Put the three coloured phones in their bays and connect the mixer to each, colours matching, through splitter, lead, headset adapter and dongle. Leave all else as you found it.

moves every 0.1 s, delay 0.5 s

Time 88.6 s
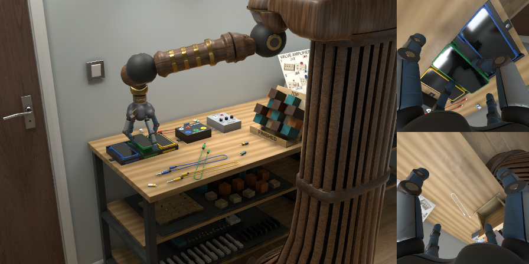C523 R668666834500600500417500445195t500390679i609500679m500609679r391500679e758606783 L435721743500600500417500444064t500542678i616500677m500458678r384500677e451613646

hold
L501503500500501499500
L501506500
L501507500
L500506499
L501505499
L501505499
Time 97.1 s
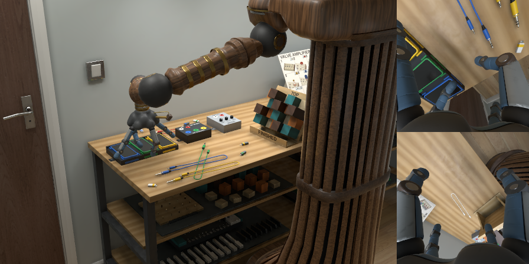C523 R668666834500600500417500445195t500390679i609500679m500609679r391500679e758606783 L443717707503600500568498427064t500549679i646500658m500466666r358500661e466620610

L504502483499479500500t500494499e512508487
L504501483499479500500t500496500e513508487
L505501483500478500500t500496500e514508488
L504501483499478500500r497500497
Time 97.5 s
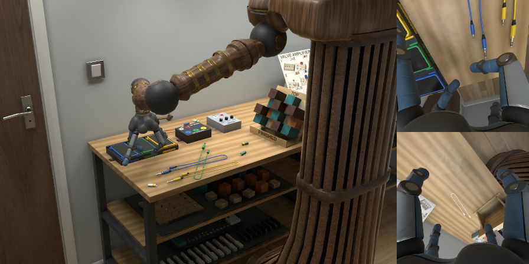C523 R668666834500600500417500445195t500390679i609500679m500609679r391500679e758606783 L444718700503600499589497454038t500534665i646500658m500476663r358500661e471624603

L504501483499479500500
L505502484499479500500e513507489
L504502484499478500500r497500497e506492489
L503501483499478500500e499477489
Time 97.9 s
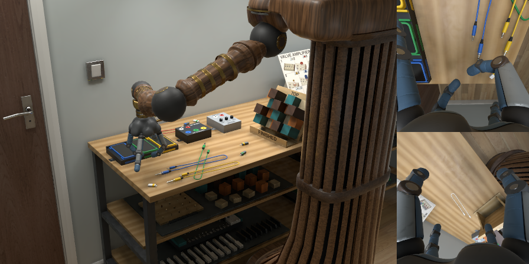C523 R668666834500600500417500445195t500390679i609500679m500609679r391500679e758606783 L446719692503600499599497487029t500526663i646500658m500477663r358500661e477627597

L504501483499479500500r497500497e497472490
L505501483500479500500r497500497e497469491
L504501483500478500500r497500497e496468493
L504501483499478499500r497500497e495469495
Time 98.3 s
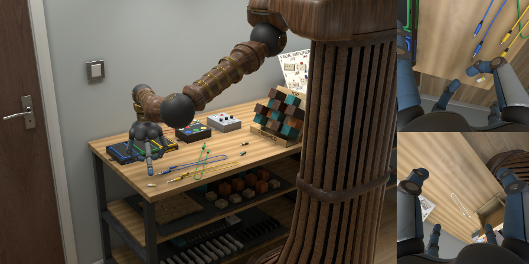C523 R668666834500600500417500445195t500390679i609500679m500609679r391500679e758606783 L448720685503600499598497521027t500524663i646500658m500477663r359500662e483631591

L504501483499479499500e496469495
L504501483499479500500r495500496e496469497
L504501483499478500500r494500495e496468498
L504501483500478500500e496468500
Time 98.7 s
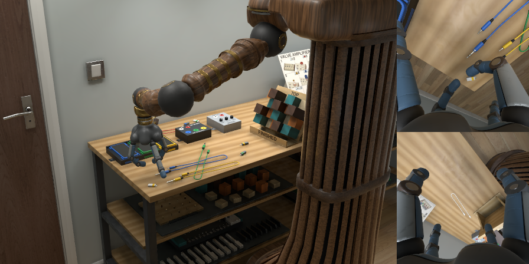C523 R668666834500600500417500445195t500390679i609500679m500609679r391500679e758606783 L449721678503600499585498552027t500524663i646500658m500477663r361500664e483619587

L504502484500480500500r495500496e498476500
L504503487499483500500r495500496e503491496
L503505490499488500500r495500496e506504494
L502508493500493500500r497500497e504508497
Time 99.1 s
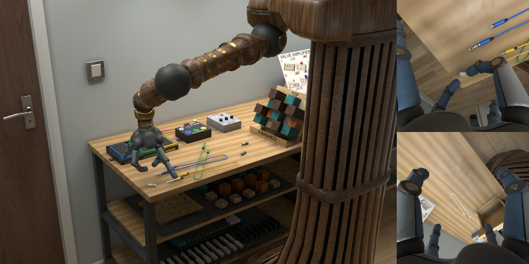C523 R668666834500600500417500445195t500390679i609500679m500609679r391500679e758606783 L451722670504600498563499578027t500524663i646500658m500477663r362500664e481606585

L501508497500497500500
L500505499500499500500
hold
hold
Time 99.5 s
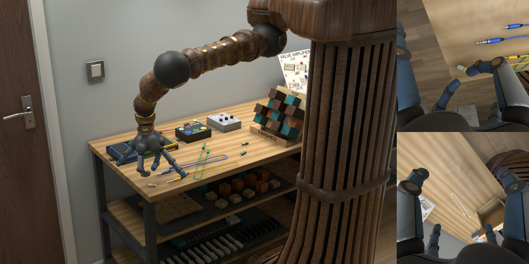C523 R668666834500600500417500445195t500390679i609500679m500609679r391500679e758606783 L452723664504600499537500593027t500524663i646500658m500477663r357500660e481596584

hold
hold
hold
hold
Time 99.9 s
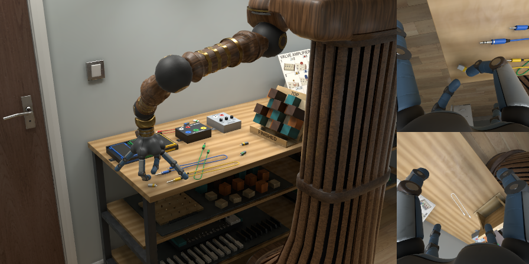C523 R668666834500600500417500445195t500390679i609500679m500609679r391500679e758606783 L452726663504600499533500594027t500524663i646500658m500477663r355500658e482599583

L500505499500497500500
L499511498500495500500
L499515498500495500500
L499516499500496500500
L499516499
L501514500e497507504
L501509499500500501500e498504503
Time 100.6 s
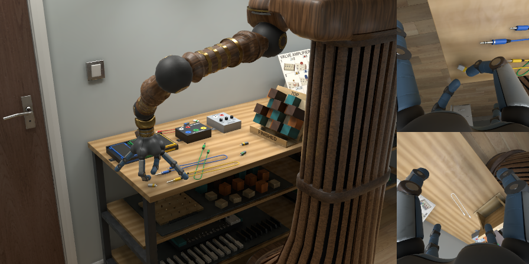C523 R668666834500600500417500445195t500390679i609500679m500609679r391500679e758606783 L452727663504600499531500595027t500524663i646500658m500477663r354500658e482600583

L500504499
L501502499
L501500500
L501500500m500499500
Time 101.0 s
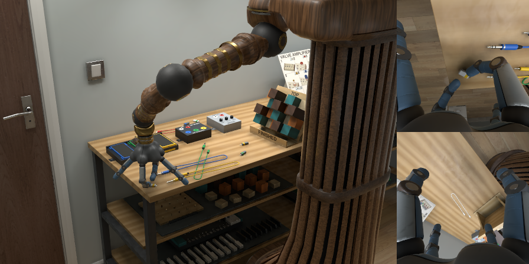C523 R668666834500600500417500445195t500390679i609500679m500609679r391500679e758606783 L451734663505600499526500597027t500524663i646500658m500477663r354500658e482606584

hold
hold
hold
L501501499t500498500m500502500
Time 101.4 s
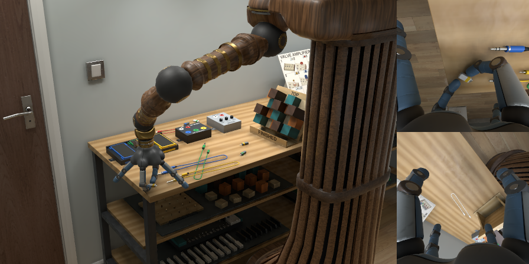C523 R668666834500600500417500445195t500390679i609500679m500609679r391500679e758606783 L451737662504600499526500597027t500524663i646500658m500477663r354500658e482607584

Lt500495500m500504500
hold
Lt500496501m500504501
L500502500t500496501m500504501
Lt500496501m500504501
Lt500496501m500504501
L501502499t500492494i497500503m500513490r503500503
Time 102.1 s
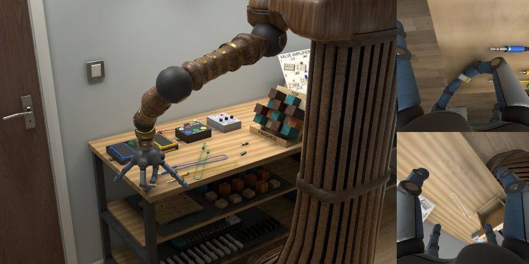C523 R668666834500600500417500445195t500390679i609500679m500609679r391500679e758606783 L451737663504600499526500597023t500521662i646500658m500479662r354500658e482608584

L501502499t500484485i493500506m500526476r508500506
Lt500477477i493500506m500534463
Lt500479479i492500506m499533466r508500506
Lt500477479i492500506m498534466r508500506
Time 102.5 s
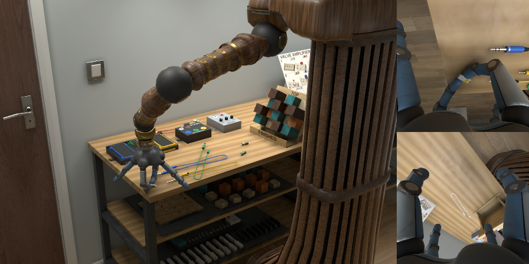C523 R668666834500600500417500445195t500390679i609500679m500609679r391500679e758606783 L451737663504600499526500597013t500515662i646500658m500483662r354500658e482608584

L500501499i492500506r508500505
Li492500505r508500505
Li492500505r508500505
L501502499i493500504r508500505
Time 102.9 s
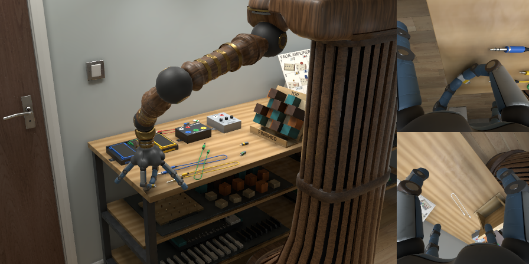C523 R668666834500600500417500445195t500390679i609500679m500609679r391500679e758606783 L451737663504600499526500597009t500513661i640500662m501485661r361500663e482608584

Li492500504r509500505
Lr509500504
Li494500503r507500503
Li494500503
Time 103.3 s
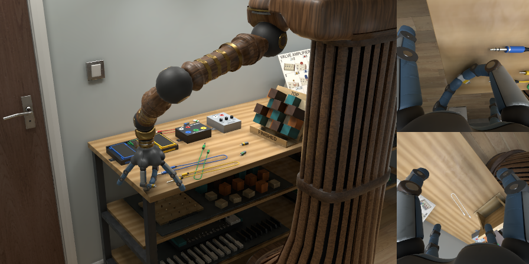C523 R668666834500600500417500445195t500390679i609500679m500609679r391500679e758606783 L451737663504600499526500597009t500513661i631500669m501485661r370500669e482608584

hold
Lt500479480m498533467
L500500499t500480482m497531471
L500499499t500481484i499500500m497530473
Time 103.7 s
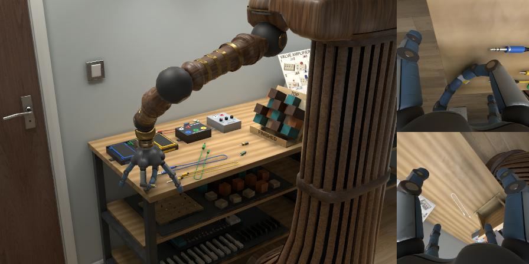C523 R668666834500600500417500445195t500390679i609500679m500609679r391500679e758606783 L451737663504600499526500597009t500513661i622500674m501484661r380500675e482608584

L500494499t500482485m497529475
L501489499t500483485m497528475
L501484500500502500500m497527475
L501482502500504500500t500483485m497527476
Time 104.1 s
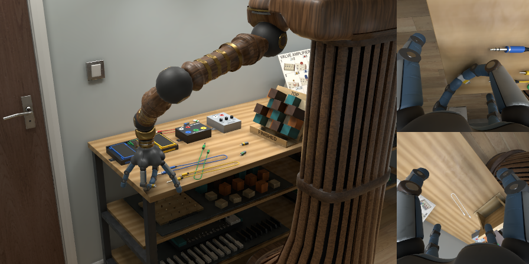C523 R668666834500600500417500445195t500390679i609500679m500609679r391500679e758606783 L451737663504600499526500597009t500513661i616500677m501485661r384500676e482608584

L503485507501511500500
L504489512501519501500t500484486m497526477e491488507
L504493515501525501500e487487511
L506496518502530501500e485489515
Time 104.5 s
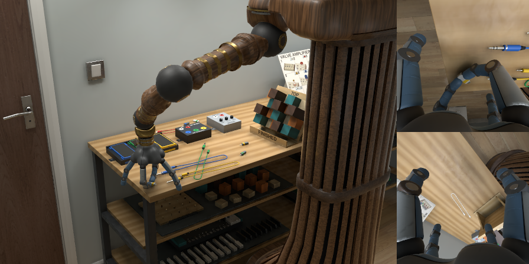C523 R668666834500600500417500445195t500390679i609500679m500609679r391500679e758606783 L451734663504600499526500597009t500513662i615500677m501485662r384500676e482607584

L506497519502532501500e484489517
L507497520502532501500
L507497520502532501500
L506498519502532501500
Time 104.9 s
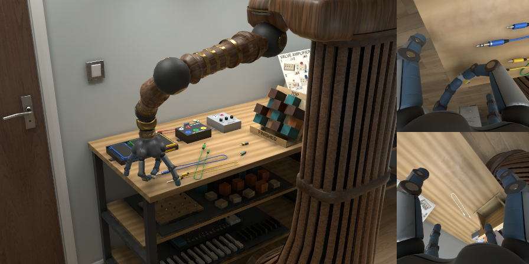C523 R668666834500600500417500445195t500390679i609500679m500609679r391500679e758606783 L452728667503600499547500588009t500513662i615500677m501485662r384500676e480601585

L506497519501532501500e484490521
L506497519501531501500e483486522
L506497520501531501500
L506497519501532501500
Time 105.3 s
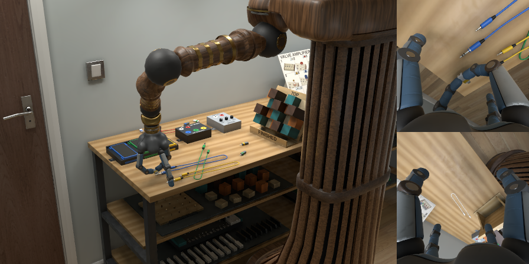C523 R668666834500600500417500445195t500390679i609500679m500609679r391500679e758606783 L455727676501600501583499556009t500513662i615500677m501485662r384500676e474596592

L506497519501532502500e486490524
L506498519501532502500e486488524
L506497520501532502500e487490525
L507497519501531502500e489492523
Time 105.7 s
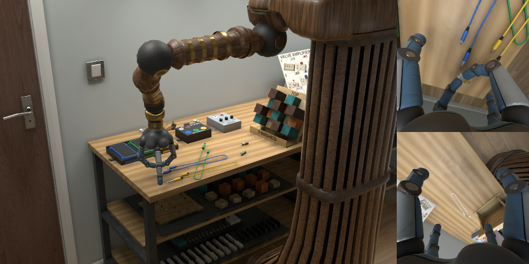C523 R668666834500600500417500445195t500390679i609500679m500609679r391500679e758606783 L457726684500600502600500509009t500513662i615500677m501485662r384500676e467592600

L507497519501531502500e493502515
L506497519500532502500e493503514
L506497519500532503500e494507513
L505497519500532503500e494506513
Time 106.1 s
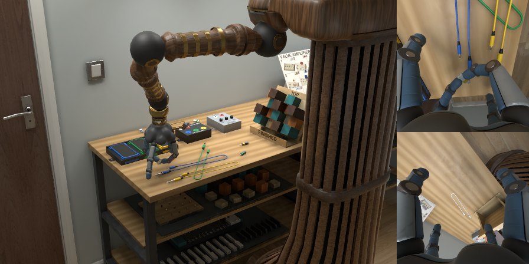C523 R668666834500600500417500445195t500390679i609500679m500609679r391500679e758606783 L460725694499600504591503460009t500513662i615500677m501485662r384500676e461587611

L506498519500532503500e492499519
L506497519500532503500e493500517
L507498520500532503500e494505515
L506497520500531503500e493498520
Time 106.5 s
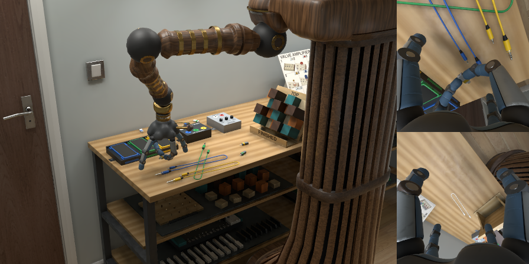C523 R668666834500600500417500445195t500390679i609500679m500609679r391500679e758606783 L463724702498600505561505421009t500513662i615500677m501485662r384500676e457586619

L506497519500531504500
L507498519499532504500e493497523
L506496519499532504500e495501519
L506498519499532503500e495499524
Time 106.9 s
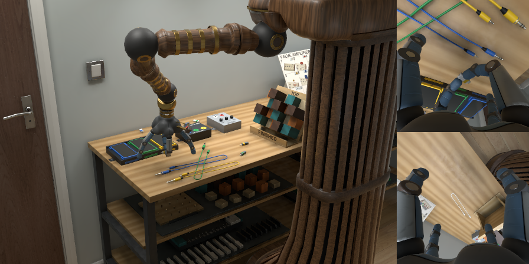C523 R668666834500600500417500445195t500390679i609500679m500609679r391500679e758606783 L465723711496600507515507401009t500513662i615500677m501485662r384500676e455587626

L506498519499531503500e495495528
L505497518500530504500e497502518
L504502515500525503500e497506512
L503506512500518502500t501484486m496526477e497504516
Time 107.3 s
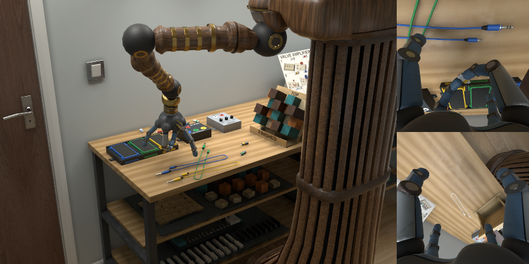C523 R668666834500600500417500445195t500390679i609500679m500609679r391500679e758605783 L468722720494600508465506406009t500513662i615500677m501485662r384500676e452586635

L500509508500511502500e498507515
L500511505e499512509
L499508503500502500500e499511501
L499506501e500513497
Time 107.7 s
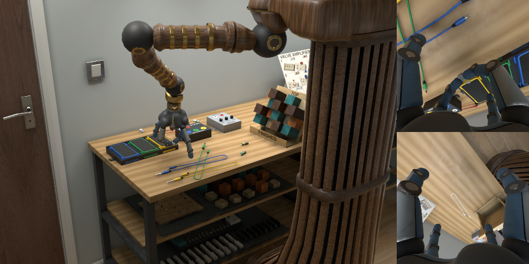C523 R668666834500600500417500445195t500390679i609500679m500609679r391500679e758606783 L470722729493599510426502432009t500513662i615500677m501485662r384500676e450585645

Le500508497
hold
L500499499
hold
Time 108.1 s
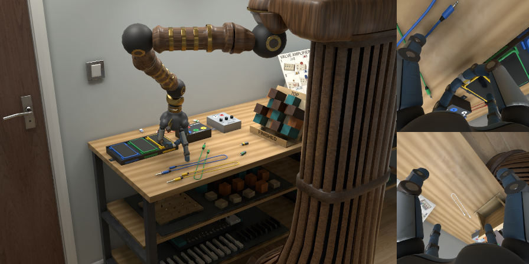C523 R668666834500600500417500445195t500390679i609500679m500609679r391500679e758606783 L470726733493599510417500444009t500513662i615500677m500485662r384500677e449588650

Lt501486488m496524479r501500501
L500502500t501489491i498500501m496519484r502500501
L500504500t501493494m496514489r503500501
L499505500t501495496m496510493r502500501
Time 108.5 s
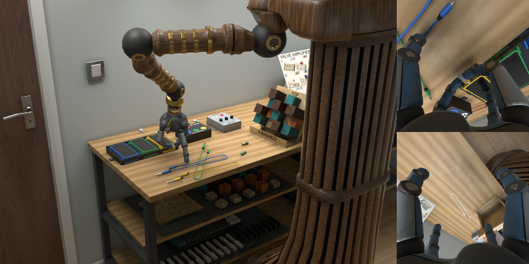C523 R668666834500600500417500445195t500390679i609500679m500609679r391500679e758606783 L470727733493599510417500445009t500513662i615500677m500485662r384500677e449592649

L499504500t501496498m496508495
L499504500t501497498i501500500m497506496r499500500
L499506500m502505497
L499507500i503500499r497500499
L499508500t500497498i505500497m502504497r495500498
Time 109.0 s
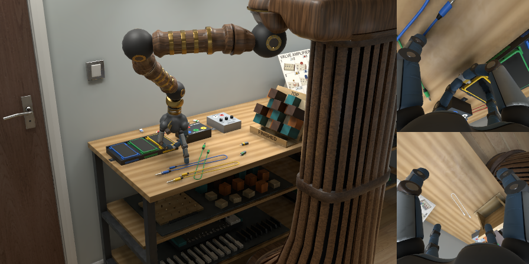C523 R668666834500600500417500445195t500390679i609500679m500609679r391500679e758606783 L470729733493599510417500444010t500514662i614500678m499485662r386500677e449593649

Li508500496m501503498r493500497
Lt500498499i509500495r493500496
Li510500495r493500496
Li510500495r494500497
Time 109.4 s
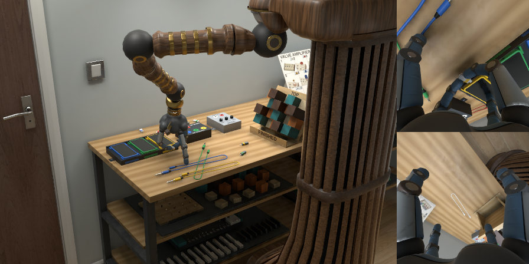C523 R668666834500600500417500445195t500390679i609500679m500609679r391500679e758606783 L469729734493599511417500445011t500515663i615500678m499485662r385500677e449594649

Li508500496r495500497
Li506500496r497500498
Li504500497r497500498
Li504500498m500503499
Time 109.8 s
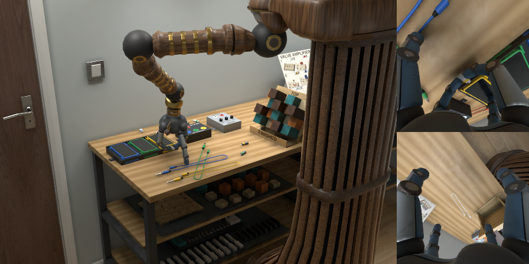C523 R668666834500600500417500445195t500390679i609500679m500609679r391500679e758606783 L469730734493599510417500445011t500515663i620500675m500484663r376500673e449594650

Li503500498r498500499
hold
Li501500499
hold
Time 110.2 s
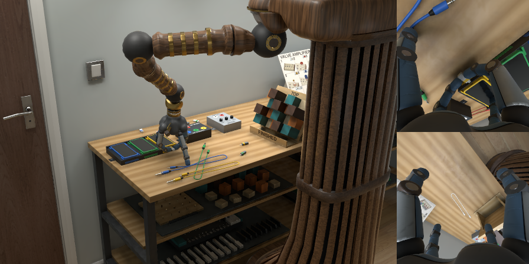C523 R668666834500600500417500445195t500390679i609500679m500609679r391500679e758606783 L469731734493599510417500444011t500515663i629500670m500484663r370500669e449595650

hold
hold
hold
Lr499500499
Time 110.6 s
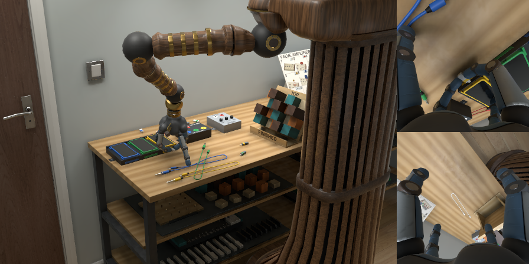C523 R668666834500600500417500445195t500390679i609500679m500609679r391500679e758606783 L469731734493599510417500444012t500515663i632500668m501484663r367500668e449595650

hold
hold
hold
hold
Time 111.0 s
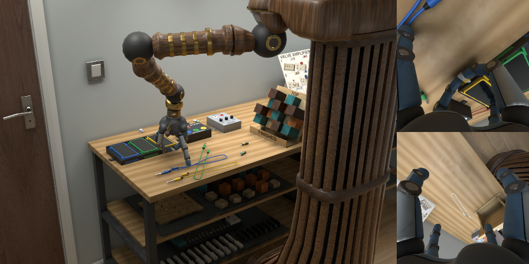C523 R668666834500600500417500445195t500390679i609500679m500609679r391500679e758606783 L469731734493599510417500444012t500515663i633500667m501484663r367500668e449595650

hold
hold
hold
L501499501
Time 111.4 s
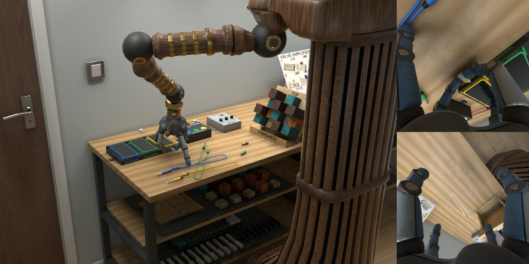C523 R668666834500600500417500445195t500390679i609500679m500609679r391500679e758606783 L469731734493599510417500444012t500515663i633500667m501484663r366500667e449595650

L501499503
L500499504
L499499503
hold
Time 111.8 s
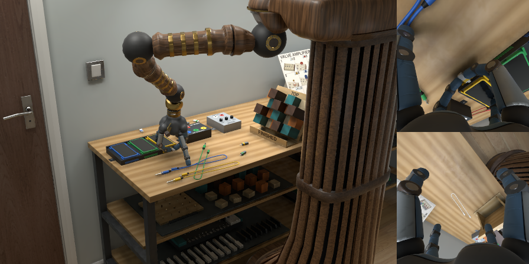C523 R668666834500600500417500445195t500390679i609500679m500609679r391500679e758606783 L469731734493599510417500444012t500515663i633500667m501484663r366500667e449595650

hold
hold
hold
hold
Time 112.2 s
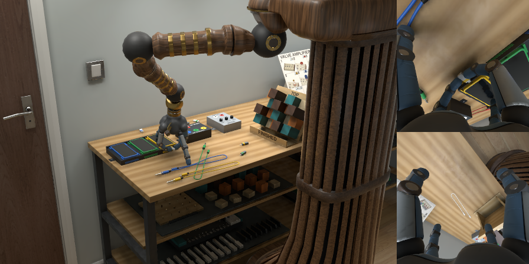C523 R668666834500600500417500445195t500390679i609500679m500609679r391500679e758606783 L469731736493599510417500444012t500515663i634500667m501484663r366500667e449595651

hold
L499500499
hold
hold
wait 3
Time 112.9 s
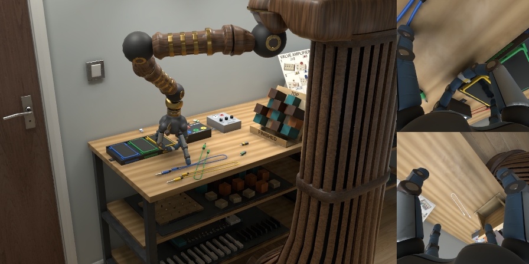C523 R668666834500600500417500445195t500390679i609500679m500609679r391500679e758606783 L469731736493599510417500444012t500515663i634500667m501484663r366500667e449595651

hold
L500499500
L500499501
L499499501
hold
L500499500
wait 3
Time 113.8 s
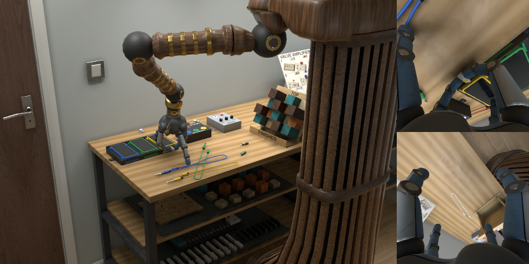C523 R668666834500600500417500445195t500390679i609500679m500609679r391500679e758606783 L469731736493599510417500444012t500515663i634500667m501484663r366500667e449595652

hold
hold
L500500500t500492494i501500499m499512491
L499500500t500483487i499500501m499525479r502500501
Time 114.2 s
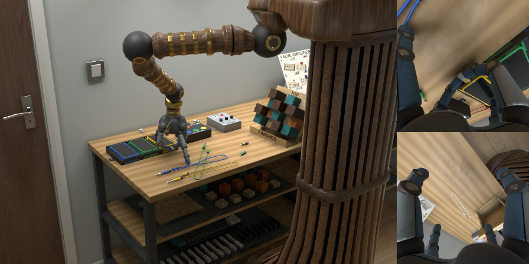C523 R668666834500600500417500445195t500390679i609500679m500609679r391500679e758606783 L469731736493599510417500444012t500515663i634500667m501484663r366500667e449595652

L499500501t500476478i494500504m499534465r506500504
Lt500475477i492500505m499535464r508500505
L499500502i492500505r508500505
L498500503i492500505r508500505
L498501503i491500505r508500505
L497501504r508500505
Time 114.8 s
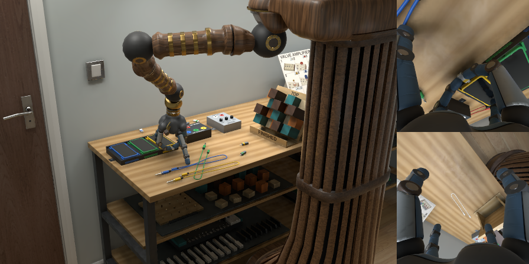C523 R668666834500600500417500445195t500390679i609500679m500609679r391500679e758606783 L468731737493599510417500444009t500514662i634500667m501485662r367500667e449595652

L496501505
L496502506t500476476i493500503m497535463r508500504
L496503506500499500500
L496504506i493500503m497536463r506500503
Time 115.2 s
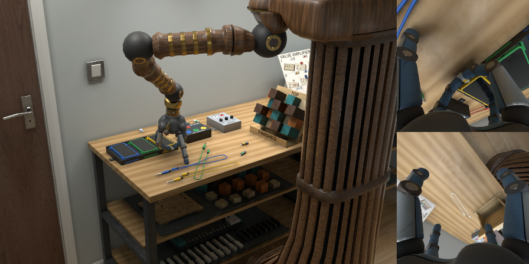C523 R668666834500600500417500445195t500390679i609500679m500609679r391500679e758606783 L468731737493599510417500444009t500513662i626500672m501485662r372500671e449596652

Lr507501503
L496504504
hold
hold
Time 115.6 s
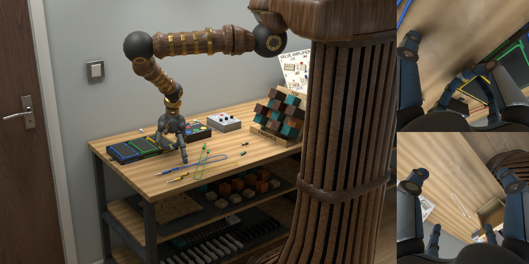C523 R668666834500600500417500445195t500390679i609500679m500609679r391500679e758606783 L467731738492599511417500444009t500513662i623500674m502485662r376500673e449596653

L498503502t500486489i497500502m498521483r504500502
L499502500t500500501i501500500m500501500r500500501
L500502500t500501500i499500500m500499500r500500501
Lt500502500i499500500m500498500r501500500
Lt500502499i499500500m499498499r500500499
Lt500502499m499498500
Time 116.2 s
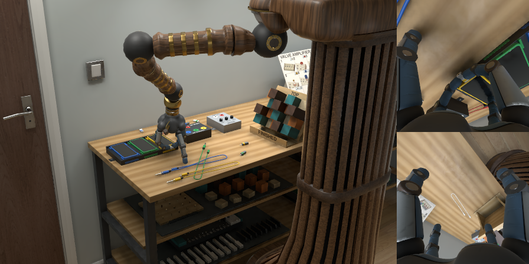C523 R668666834500600500417500445195t500390679i609500679m500609679r391500679e758606784 L467731738492599511417500444009t500513662i623501673m503485662r377499673e449596653

L500502499t500507499i508499495m498494500r494500496
Li510499494r485500491
Lt500504500i517498489m498496500r485500491
Li517499488r487500491
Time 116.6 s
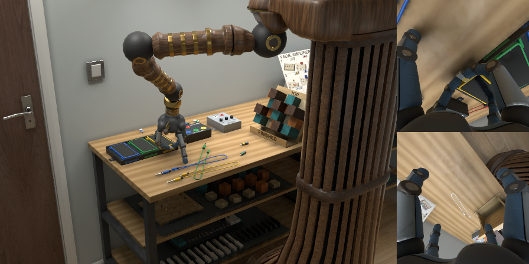C523 R668666834500600500417500445195t500390679i609500679m500609679r391500679e758606783 L467731739492599511417500444012t500516663i624501672m503484663r376499673e449596653

Li510500493r491500493
Li505500496
L500498499
L500496499
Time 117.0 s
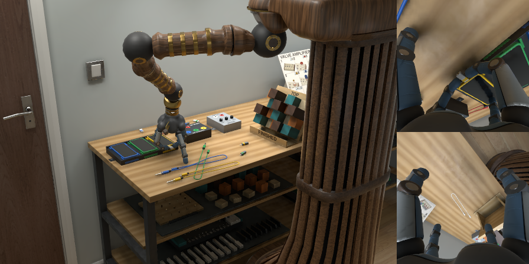C523 R668666834500600500417500445195t500390679i609500679m500609679r391500679e758606783 L467731739493599511417500444023t500522662i630501669m501479662r370500669e449596653

L500492499
L500486500500501500500
L496482505498504501500
L489481513494508503500
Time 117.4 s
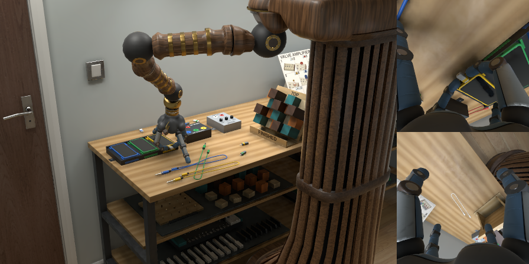C523 R668666834500600500417500445195t500390679i609500679m500609679r391500679e758606783 L467731738493599510417500444026t500523663i645500658m500478663r355500658e449596653

L480483522490513506500e499476549
L472486531486518508500e501486557
L468489537484521509500e504501559
L466490539482522509500
